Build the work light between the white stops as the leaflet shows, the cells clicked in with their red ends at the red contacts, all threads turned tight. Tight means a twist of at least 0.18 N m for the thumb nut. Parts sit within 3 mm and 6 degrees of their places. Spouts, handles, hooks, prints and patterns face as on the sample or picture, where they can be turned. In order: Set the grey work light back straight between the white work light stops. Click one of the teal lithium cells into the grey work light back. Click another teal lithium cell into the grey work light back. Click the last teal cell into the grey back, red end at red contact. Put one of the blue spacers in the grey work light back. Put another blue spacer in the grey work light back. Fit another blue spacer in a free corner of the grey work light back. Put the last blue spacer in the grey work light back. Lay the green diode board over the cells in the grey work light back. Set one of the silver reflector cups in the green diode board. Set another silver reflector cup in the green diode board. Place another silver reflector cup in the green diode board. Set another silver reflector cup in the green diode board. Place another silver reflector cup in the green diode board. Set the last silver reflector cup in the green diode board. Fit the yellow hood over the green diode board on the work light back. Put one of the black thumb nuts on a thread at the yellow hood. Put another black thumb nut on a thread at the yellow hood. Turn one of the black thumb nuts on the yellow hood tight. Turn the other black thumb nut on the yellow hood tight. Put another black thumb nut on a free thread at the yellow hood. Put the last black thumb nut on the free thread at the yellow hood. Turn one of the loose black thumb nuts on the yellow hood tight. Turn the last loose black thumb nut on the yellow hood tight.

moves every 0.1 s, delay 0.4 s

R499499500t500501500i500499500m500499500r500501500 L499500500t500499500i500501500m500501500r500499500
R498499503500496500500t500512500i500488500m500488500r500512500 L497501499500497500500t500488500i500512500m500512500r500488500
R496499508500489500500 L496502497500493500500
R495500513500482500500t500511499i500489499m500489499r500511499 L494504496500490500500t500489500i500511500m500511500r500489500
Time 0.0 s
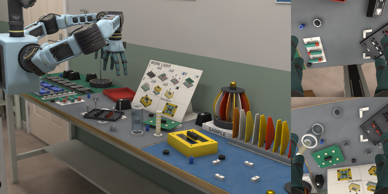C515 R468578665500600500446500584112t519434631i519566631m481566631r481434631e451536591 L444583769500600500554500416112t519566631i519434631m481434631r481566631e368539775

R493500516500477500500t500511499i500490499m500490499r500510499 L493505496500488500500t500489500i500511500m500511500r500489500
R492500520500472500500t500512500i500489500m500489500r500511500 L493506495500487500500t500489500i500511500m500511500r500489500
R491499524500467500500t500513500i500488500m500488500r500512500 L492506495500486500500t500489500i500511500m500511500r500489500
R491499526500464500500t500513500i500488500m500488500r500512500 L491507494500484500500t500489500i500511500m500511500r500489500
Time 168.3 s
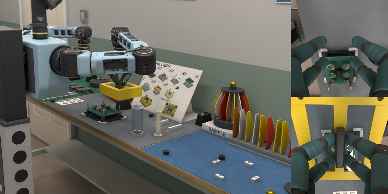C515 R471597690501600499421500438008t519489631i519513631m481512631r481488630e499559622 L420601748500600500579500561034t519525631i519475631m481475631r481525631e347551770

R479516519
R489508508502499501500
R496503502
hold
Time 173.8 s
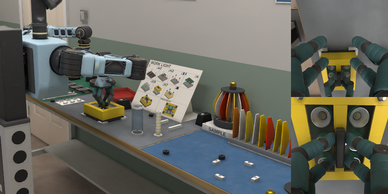C515 R450628711499600499426499433007t519490630i519513631m481512631r481489630e491572646 L421601748500600500579500561034t519525631i519475631m481475631r481525631e348551770

R500500496
hold
R501499497
R502499498
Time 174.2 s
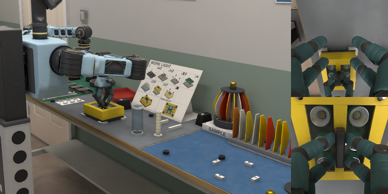C515 R449628711499600499426499433007t519490630i519513631m481512630r481489630e490572646 L421601748500600500579500561034t519525631i519475631m481475631r481525631e348551770

R502499499
R501500500
hold
R499501499
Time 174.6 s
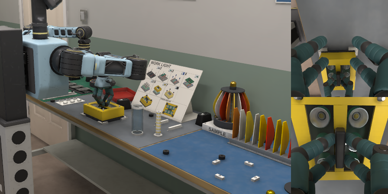C515 R450628710499600499426499433007t518490630i519513631m481512630r481489630e491572646 L421601748500600500579500561034t519525631i519475631m481475631r481525631e348551770

Rt500527483i500457464
R499501498
hold
hold
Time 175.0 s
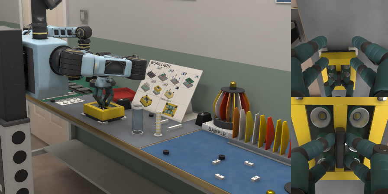C515 R450628711499600499426499433007t518490630i519513631m481512630r481489630e491572646 L421601748500600500579500561034t519525631i519475631m481475631r481525631e348551770

hold
Rt500515493i500475486m500476487r500523488
Rt500499500i500500501m500501500r500501500
Rt500498500i500502500m500502500r500498500
Rt500496500i500504500m500504500r500496500
Rt500490500i500510499m500510500r500490500
Rt500487500i500512499m500512500r500487500
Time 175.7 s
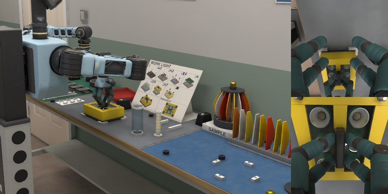C515 R450629710499600499426499433008t519489631i519513631m481512631r481488630e491572646 L421601748500600500579500561034t519525631i519475631m481475631r481525631e348551770

Rt500491500i500508500m500508500r500491500
Rr500496500
hold
hold
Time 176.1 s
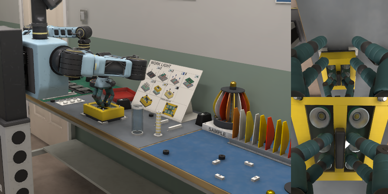C515 R450629710499600499426499433022t519481631i519520631m481519631r481481631e491572646 L421601748500600500579500561034t519525631i519475631m481475631r481525631e348551770

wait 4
R500496499
R500489499501500499500
R503478494501501499500
R510468485501502499500
R521462473500504500500
R531459460500506500500
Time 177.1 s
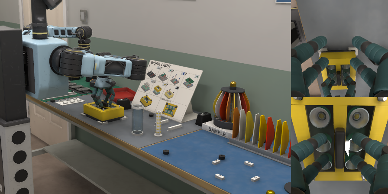C515 R450628710499600499426499433035t519475631i519525631m481525631r481475631e491572646 L421601748500600500579500561034t519525631i519475631m481475631r481525631e348551770

R540458451500508500500
R544460445500509500500
R547466441499509500500
R548474439499510500500
